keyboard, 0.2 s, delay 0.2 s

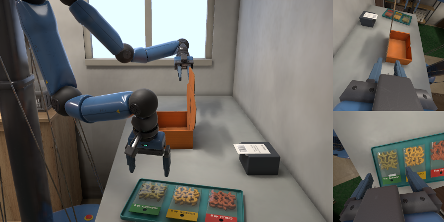R -49 457 782, 4 98 21, 98 0 -20, 94. L 93 342 1467, 4 59 -80, -100 2 -3, 36. Base. Camera 568, 0 33 94, 100 0 0

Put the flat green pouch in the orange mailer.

R> d3 f29 w11
